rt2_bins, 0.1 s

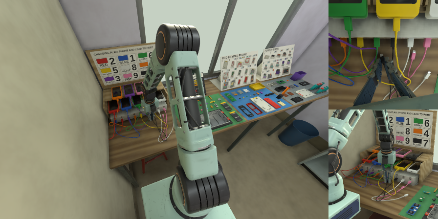R 530 27 40, 7 1 -100, 27 -96 1, 11. Base. Camera -4 110 707, 64 -22 -74, -32 -95 0

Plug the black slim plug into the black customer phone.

0 128 128 142 128 128 128 255 128 128 128
